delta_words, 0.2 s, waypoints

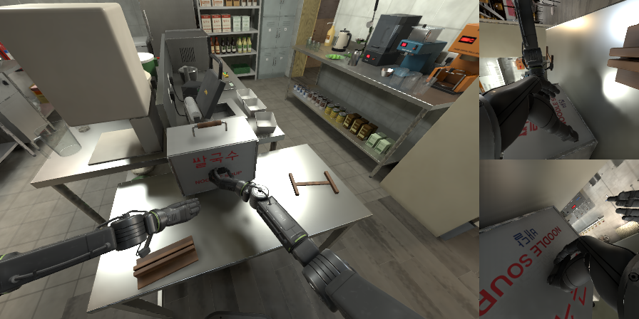R -75 544 484, -31 -3 95, -95 11 -31, 35, tips 13 19 104, 17 52 104, 1 81 106, -11 56 102, -23 58 92. L -192 554 309, -11 71 70, -99 1 -16, 77, tips 12 5 105, 17 -84 105, 4 -84 105, -10 -85 102, -24 -85 88. Base. Camera 671, 0 70 72, 100 0 0

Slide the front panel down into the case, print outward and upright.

R right 3 down 1 near 13 tipaway 0 close 15t500532487i499501500m503464491l500500500 L right 0 tipaway 0 open 1t500501500i500500500m500500500r500500500l500500501 B500500500
